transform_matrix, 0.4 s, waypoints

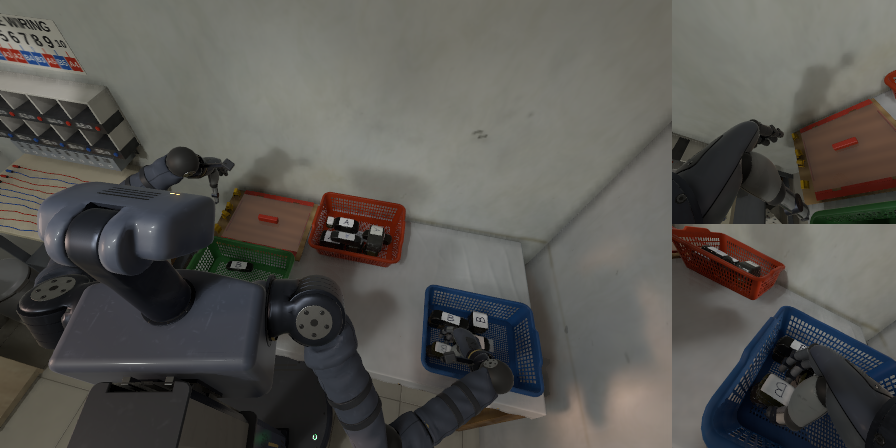R 113 -594 811, 6 25 -97, 97 -22 0, 42, tips 15 13 125, 23 81 126, 7 59 127, -10 43 56, -22 42 51. L 542 94 1048, 0 0 -100, -100 0 0, 96, tips 15 12 123, 21 -106 124, 4 -106 125, -13 -107 122, -28 -104 102. Base. Camera -150 -250 1780, 60 -2 -80, -1 -100 2
right matrix: 0.217 0.975 0.056 0.113 0.942 -0.224 0.251 -0.594 0.257 -0.002 -0.966 0.811; gripper: 0.042; thumb: 0.015 0.013 0.125; index: 0.023 0.081 0.126; middle: 0.007 0.059 0.127; ring: -0.010 0.043 0.056; little: -0.022 0.042 0.051
left matrix: 0.000 -1.000 0.000 0.542 -1.000 0.000 0.000 0.094 0.000 0.000 -1.000 1.048; gripper: 0.096; thumb: 0.015 0.012 0.123; index: 0.021 -0.106 0.124; middle: 0.004 -0.106 0.125; ring: -0.013 -0.107 0.122; little: -0.028 -0.104 0.102
base: 0.000 0.000 0.000

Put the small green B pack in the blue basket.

right matrix: 0.218 0.974 0.055 0.113 0.942 -0.225 0.249 -0.594 0.255 -0.002 -0.967 0.801; gripper: 0.027; thumb: 0.015 0.032 0.123; index: 0.023 0.080 0.126; middle: 0.006 0.044 0.119; little: -0.021 0.041 0.051
